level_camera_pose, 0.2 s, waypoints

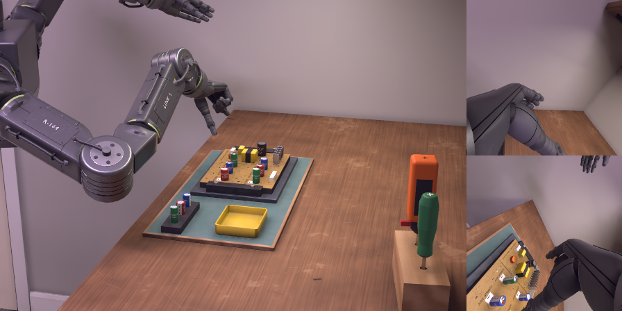R -28 513 1643, 44 90 3, 27 -16 95, 60, tips 13 -11 103, 13 88 104, 5 37 62, -8 34 56, -18 33 51. L -71 324 1934, 86 45 -24, -24 -7 -97, 81, tips 13 10 103, 18 -89 104, 3 -89 105, -11 -90 102, -24 -88 86. Camera 1480, 0 34 94, 100 0 0
R493628661544590503527484595060t500500500i500500500m500500500r500500500l500500500 L482581733586545476476493403081t500500500i500500500m500500500r500500500l500500500

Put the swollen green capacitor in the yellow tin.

R494629663553584494514498599060i500501500
